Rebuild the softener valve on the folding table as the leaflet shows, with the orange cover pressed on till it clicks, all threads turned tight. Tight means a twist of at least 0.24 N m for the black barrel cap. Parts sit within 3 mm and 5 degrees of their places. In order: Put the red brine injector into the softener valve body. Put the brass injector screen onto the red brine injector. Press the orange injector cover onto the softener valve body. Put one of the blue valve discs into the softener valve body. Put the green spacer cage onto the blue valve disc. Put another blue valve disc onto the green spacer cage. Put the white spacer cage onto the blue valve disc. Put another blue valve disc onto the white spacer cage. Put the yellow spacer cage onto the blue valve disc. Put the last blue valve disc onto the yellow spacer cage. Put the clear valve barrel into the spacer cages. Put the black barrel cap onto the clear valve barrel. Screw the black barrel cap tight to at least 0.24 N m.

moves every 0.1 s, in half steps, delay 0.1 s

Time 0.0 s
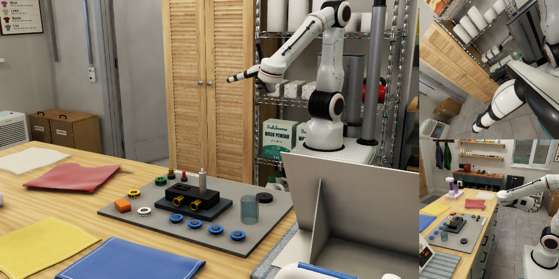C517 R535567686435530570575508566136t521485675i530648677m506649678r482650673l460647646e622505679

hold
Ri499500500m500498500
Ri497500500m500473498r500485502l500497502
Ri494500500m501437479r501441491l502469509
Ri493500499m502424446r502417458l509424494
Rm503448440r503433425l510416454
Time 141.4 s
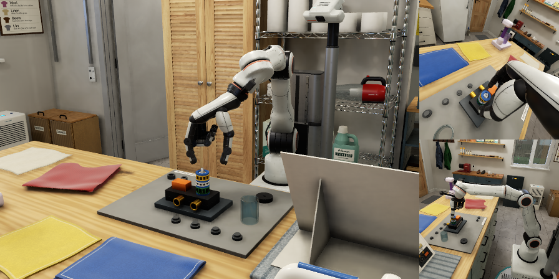C517 R500601537496596472401499511042t521523677i521610678m508562605r486557594l470555585e568547657

R574534490452500504500
R565538492456500502500
R562540492459500502500
R559540490463500503500
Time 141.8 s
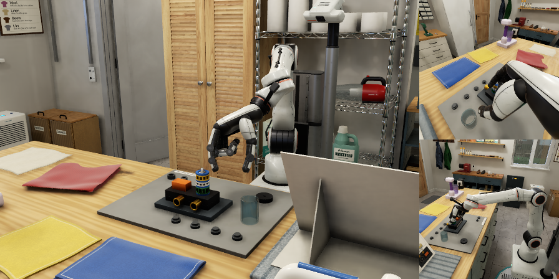C517 R515607532492581442401499511042t521523677i521610678m508562605r486557594l470555585e573544671

R559540490466500503500
R550532490476500501500
R539522491484500500500
R524512494490498499500
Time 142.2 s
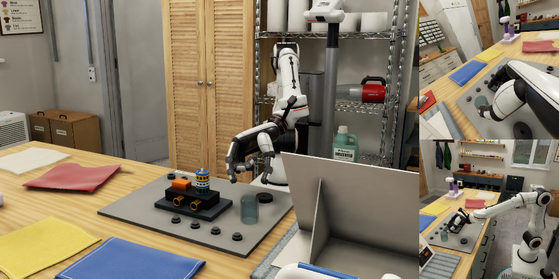C517 R527614528491566426401499512042t521523677i521610678m508562605r486557594l470555585e575544673

R508506499
hold
hold
hold
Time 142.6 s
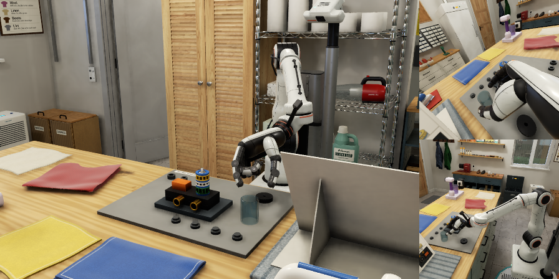C517 R529616527491564423401499511042t521523677i521610678m508562605r486557594l470555585e575544673

hold
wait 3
R497498503
hold
hold
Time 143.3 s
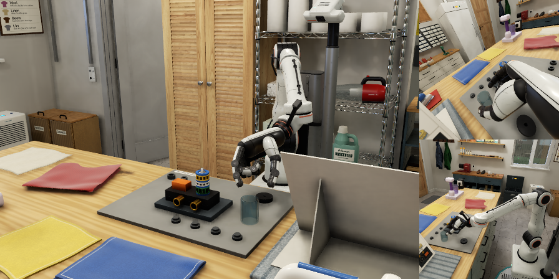C517 R529615528491564424401499511042t521523677i521610678m508562605r486557594l470555585e575544674

R492502488
R482508474
R478522468
R479532472500502500500
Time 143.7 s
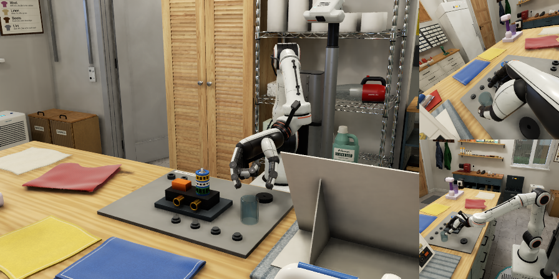C517 R527616525491564424401499511042t521523677i521610678m508562605r486557594l470555585e574544670

R486540483
R495542496
R500534503
R502522504
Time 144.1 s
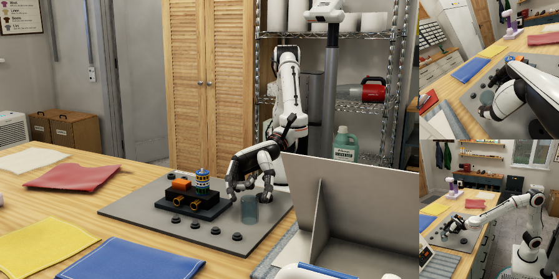C517 R524626520491564424401499511042t521523677i521610678m508562605r486557594l470555585e573546662

R500510503
hold
hold
hold
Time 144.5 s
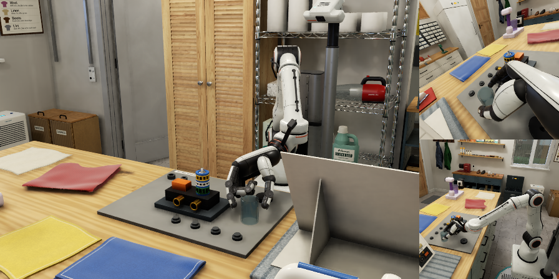C517 R524628520491564424401499511042t521523677i521610678m508562605r486557594l470555585e573546661

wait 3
Rt500507500i500494500
hold
Rt500507500i500494500
Rt500506499i500493499
Rt500501499i500493499
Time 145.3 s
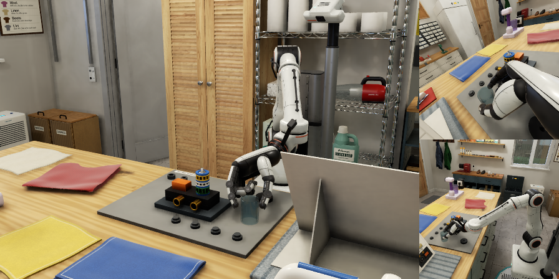C517 R524628520491564424401499511032t522530677i522604678m509562605r486557594l470555585e573546661

Ri500494500
Rt500503500i500498500
Rt501509499i500496499m500500498r500500498l500501498
Rt501512498i501493498m500500495r500500496l501500496
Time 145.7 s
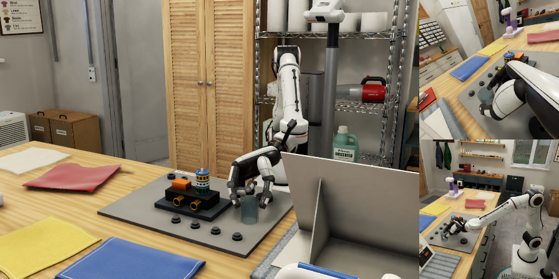C517 R524628520491564424401499511029t521531677i522600678m509562605r486557593l470555584e573546661

Ri501492498r500500496l501501496
R499490502t501510498i501490498m500500495r499500496l501501496
R499476502m500500496r499500496l501501496
R495460506m500500496r500501496l500501497
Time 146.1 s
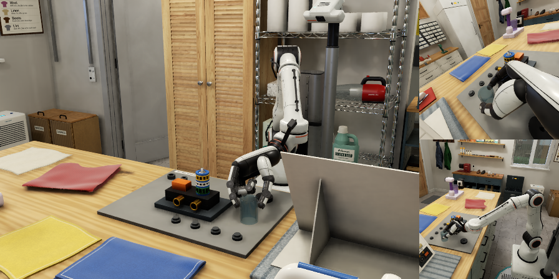C517 R524627520491564424401499511027t522533676i522600678m509562598r486557588l470557579e573546662

R485446511m500500496r500501496l500501497
R473432519m500500496r500501496l500501497
R460424526m500500496r500501496l500501497
R449420532m500501496l500501497
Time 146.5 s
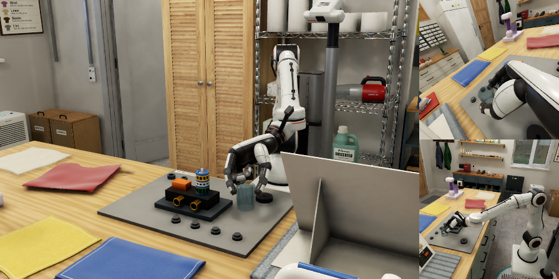C517 R520615523491564424401499512027t522533676i522600678m509562593r486558583l469558575e573544670

R442422537r499502498
R437428541m500502498r499502498
R431434544
R431448544
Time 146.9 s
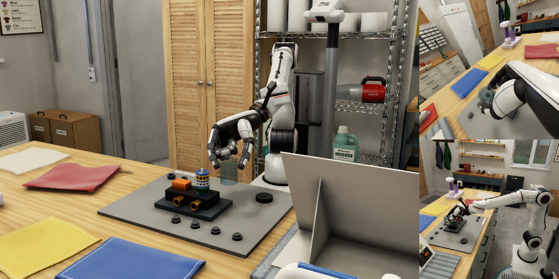C517 R507599531491564424401500511027t522533676i522600678m509564589r486560580l469559573e574544678

R435458539499502502500
R445474534
R458488527
R473496519
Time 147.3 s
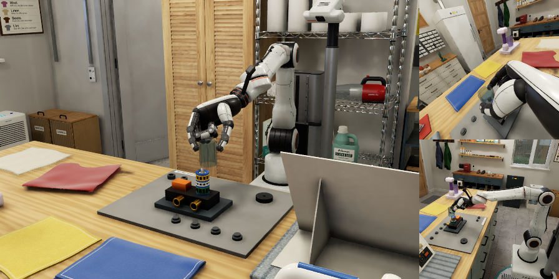C517 R494591539491564424401500511028t522533676i522600678m509564589r486560580l469559572e575544682

R489500509
hold
hold
hold
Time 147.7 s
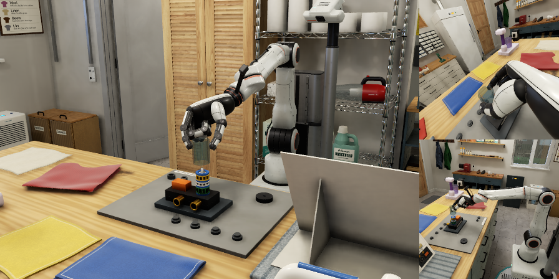C517 R491591541490564424401499512028t522533676i522600678m509564589r486560580l469559572e576544682

hold
hold
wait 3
R502498501
hold
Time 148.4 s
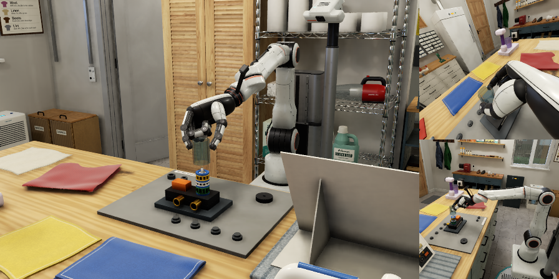C517 R491591541490564424401499512028t522533676i522600678m509564589r486560580l469559572e576544682

hold
hold
R502514501
R504530501
R503534500
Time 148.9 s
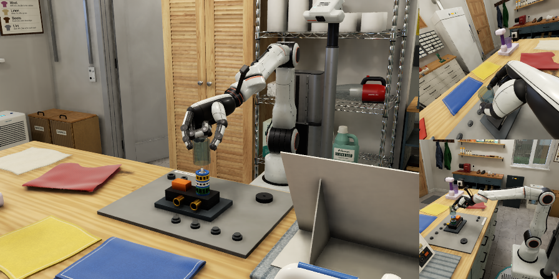C517 R492594541490564424401499512028t522533676i522600678m509564589r486560580l469559572e575544681

R502526501498498499500
R500522503
R499522504
R500534503
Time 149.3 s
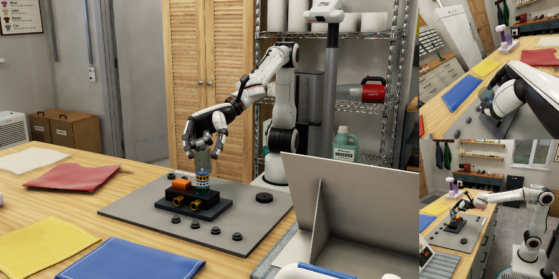C517 R492599540491564423401500511028t522533676i522600678m509564589r486560580l469559572e575544681

R500544500
R500552500
R500550503
R500540503
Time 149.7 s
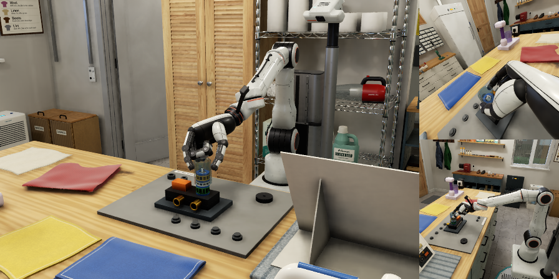C517 R492610540491564423401500511028t522533676i522600678m509564589r486560580l469559572e574544678

R500530503
R502514501
hold
R500498503501500498500
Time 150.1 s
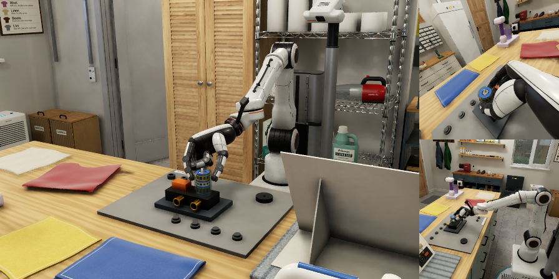C517 R492615540491564423401500511028t522533676i522600678m509564589r486560580l469559572e573544677

hold
hold
Rt500507499i501492499
Rt500502500i500497500
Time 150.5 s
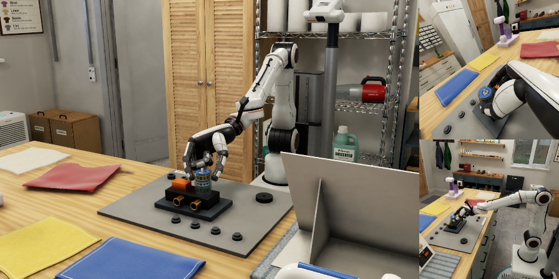C517 R492615541492564424401500511028t522533676i522600678m509564589r486560580l469559572e573544677

Rt500499500i500501500
Rt500499500i500501500
Rt500498500i500502500
Rt500498500i500502500
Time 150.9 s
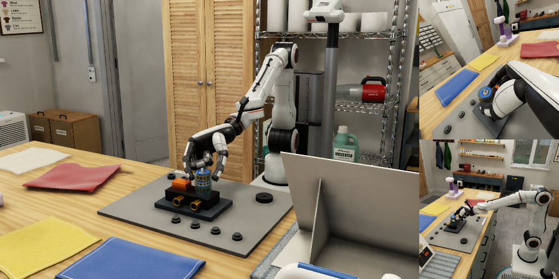C517 R492615541492564424401500511031t521531677i522602678m509564589r486560580l469559572e573544677

Rt500494500i500506500m500499502r500499502l500499502
R499498502t500493500i500506500m500499508r501496504
Rm500497511r500498508l501498507
Ri500502500m500499510r500499506l501499505
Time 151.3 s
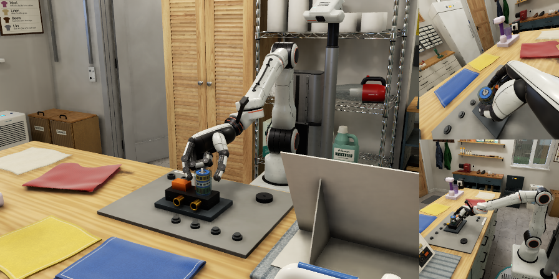C517 R492615541492564424401500511040t521524677i521608678m509562597r486557585l469557576e573544677

Rm500500507r500500504
Rm500501504r500500503l501498504
Rm500500503r500500503l501498504
Rr500500503l501499504
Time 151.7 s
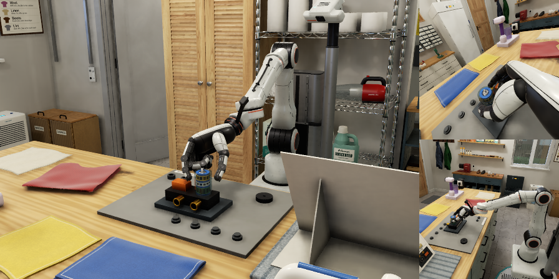C517 R492615541492564424401500511041t521524677i521609678m509562604r486557590l470555582e573544677

R502496501r500500503
R502482501l500500502
R499468502502498501500r500500502
R500456503507492501500
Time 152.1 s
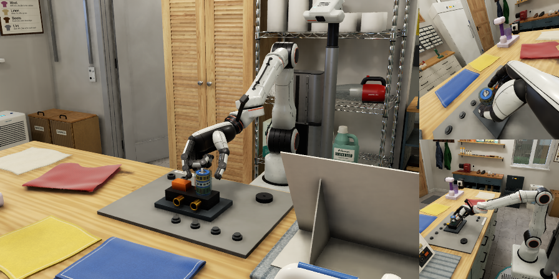C517 R492612540492564424401500510041t521524677i522609678m509562605r486557593l470555585e574544678

R503450503511486499500
R510450503513482500500
R522458508516476500500
R532466512518474500500
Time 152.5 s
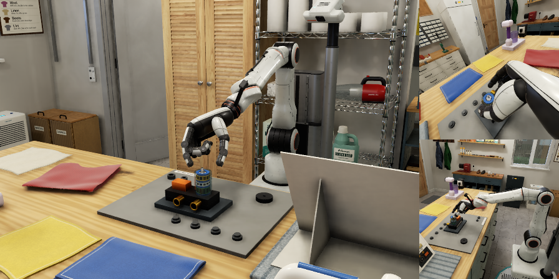C517 R495602542502572430400500497041t521524677i522609678m509562605r486557594l470555585e575544681

R539476512521470503500
R551492514525464505500
R555508515526460506500
R552522516528458508500
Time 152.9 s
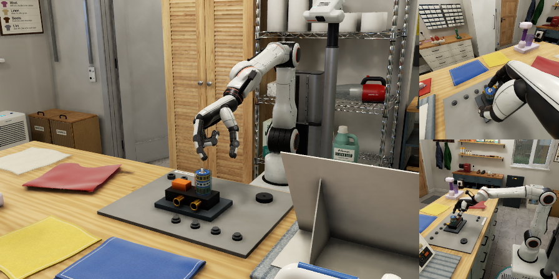C517 R506601545514583447404499472041t521523677i522609678m509562605r486557594l470555585e577544684

R549528513528458511500
R548532512528460513500
R548534512527460515500
R548538512525458516500
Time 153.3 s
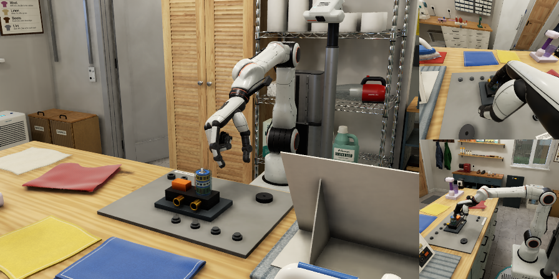C517 R517608549518594471417499445041t521523677i522609678m509562605r486557594l470555585e576544683

R549542513524458518500
R552548513521460518500
R552550513518462518500
R546550513516466519500
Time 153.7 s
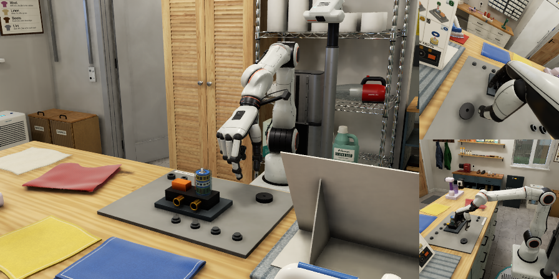C517 R528619552509599492438499422041t521523677i522609678m509562605r486557594l470555585e576544683

R541548514513472516500
R535542511508480512500
R525530508503488505500
R510514506502494501500
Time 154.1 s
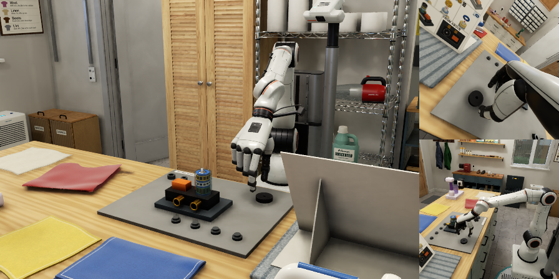C517 R535628555500600500451500413041t521523677i522609678m509562605r486557594l470555585e576544684

hold
hold
hold
hold
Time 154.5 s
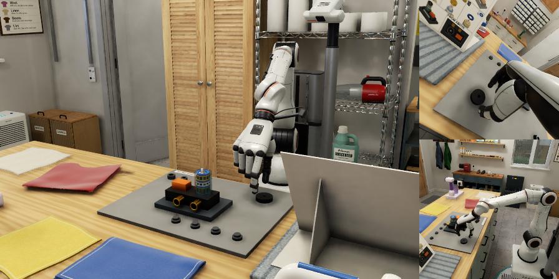C517 R536629555500600500452500412041t521523677i522609678m509562605r486557594l470555585e576544684

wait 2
R510508495
R518518491
R516528493500502500500
R508532497
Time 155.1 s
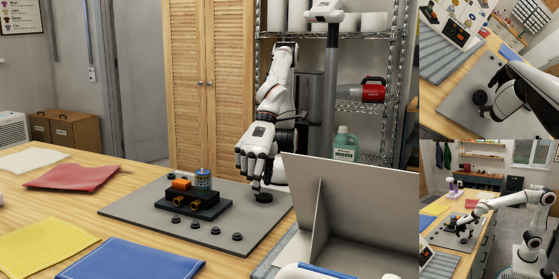C517 R538632553500600500452500412041t521523677i522609678m509562605r486557594l470555585e575544682

R504528498
R502520501
R500510503
hold
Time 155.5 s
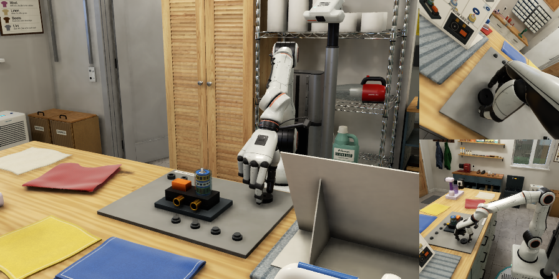C517 R539637553500600500451500413041t521523677i521609678m509562605r486557594l470555585e575544681

hold
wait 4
Rt500506500i500495500
hold
R499500502t500505500i500495500
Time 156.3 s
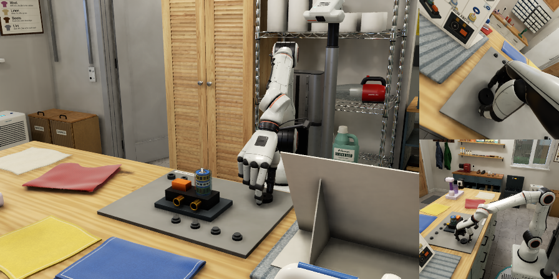C517 R539637553500600500451500413035t521528677i522606678m509562605r486557594l470555585e575544681

Rt500504500i500495500
Rt500504500i500495500
Rt500504500i500495500
Rt500499500i500494500
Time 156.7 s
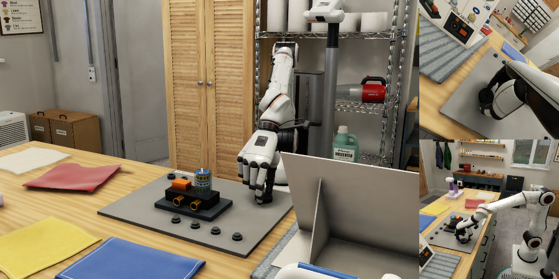C517 R539637553500600500451500413031t521531677i521603679m509562605r486557594l470555585e575544681

Rt500501500i500497500
Rt500505499i500494499m500500498r500500498l501501498
Rt501510498i501491498m500500495r500500496l501501496
Rt501510498i501489498r500500496
Rt501510499i501489498m500500495r500500496l501501496
R500500503500500500500m500500496r500500496l501501496
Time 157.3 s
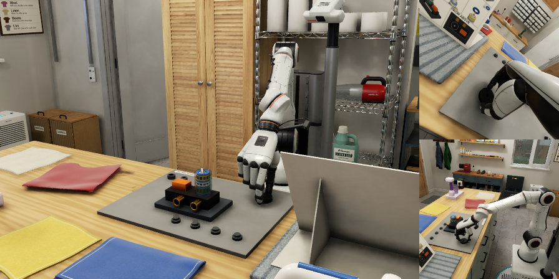C517 R539637553500600500451500413028t522533676i521603678m509562601r486557590l470556581e575544681

Rm500500496r500500496
Rt500509498m500500496r500501496l500501497
R499492502m500500496r499501496l500501497
R497480500m500500496r499501496l500501497
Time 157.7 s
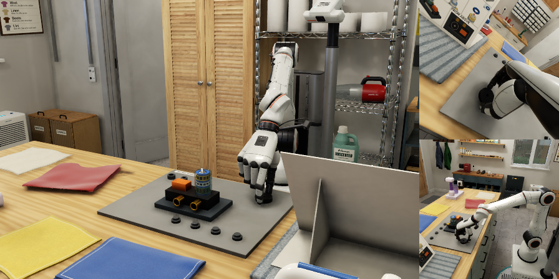C517 R539637553500600500451500413028t522533677i521602678m509562595r486558585l470558576e575544681

R491462498m500501496r499501496l500501497
R483448496
R468438491m500502498r500502498l500501498
R454430487
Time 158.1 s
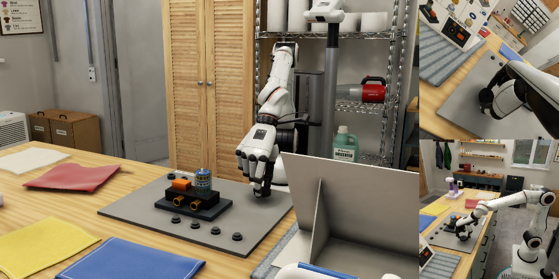C517 R536628552500600500451499413028t521533676i521602678m509563590r486559580l469559573e575544681

R441430483
R430432480r499502499
R424436478
R423440476
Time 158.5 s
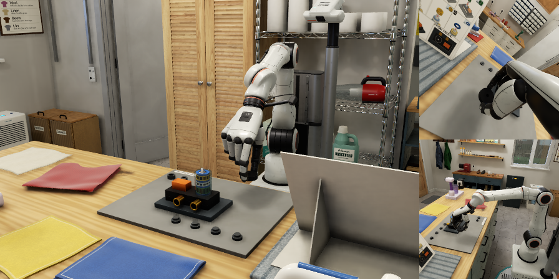C517 R522613548500600500451500413029t521533676i521602678m509564589r486561579l469560572e572544674

R420448477
R416454476
R417464477
R427474480
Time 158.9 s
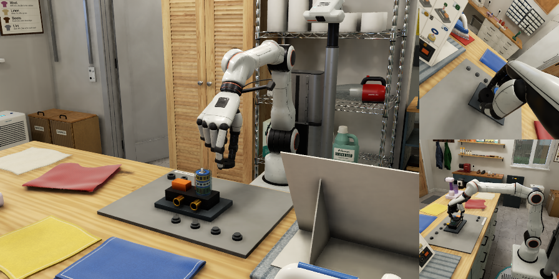C517 R504603543500600500451501413029t521533676i521602678m509564589r485561579l469560572e565546663

R441484483
R455494488
R470498493
hold
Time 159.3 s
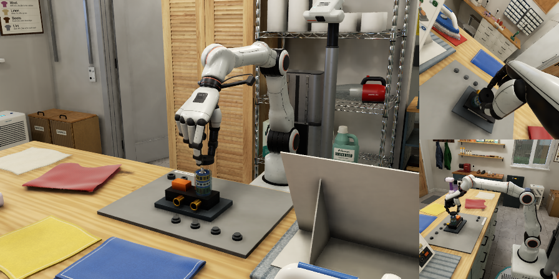C517 R492600539500600501451501413029t521533676i521602678m509564589r485561579l469560572e559549656

hold
hold
hold
hold
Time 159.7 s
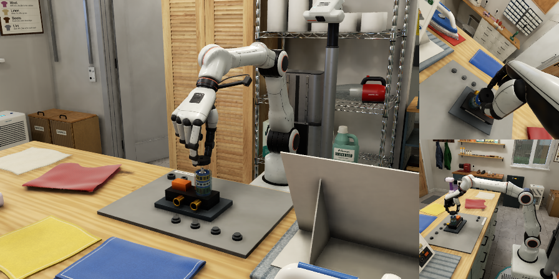C517 R491600539500600500451500413029t521533676i521602678m509564589r485561579l469560572e559549657

hold
hold
R503510503
R505520504
R503520505
